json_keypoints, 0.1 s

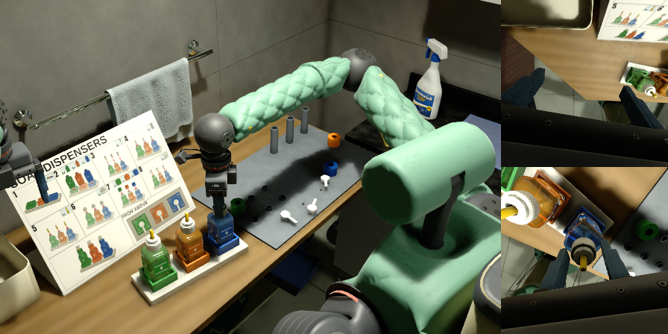R 534 135 965, -1 -1 -100, 80 -60 0, 46. L 598 557 1137, 0 0 -100, 0 -100 0, 110. Camera -268 643 1776, 64 -48 -59, -60 -80 -1
{"right": {"points": [535.7, 135.6, 1084.6, 508.0, 154.6, 964.7, 561.0, 114.7, 964.5]}, "left": {"points": [598.1, 557.3, 1257.4, 597.9, 492.3, 1137.4, 597.8, 622.3, 1137.4]}}

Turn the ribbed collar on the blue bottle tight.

{"right": {"points": [536.1, 135.9, 1084.9, 510.7, 152.9, 965.0, 558.9, 116.7, 964.8]}, "left": {"points": [598.4, 557.1, 1257.3, 598.2, 492.2, 1137.2, 598.0, 622.2, 1137.4]}}
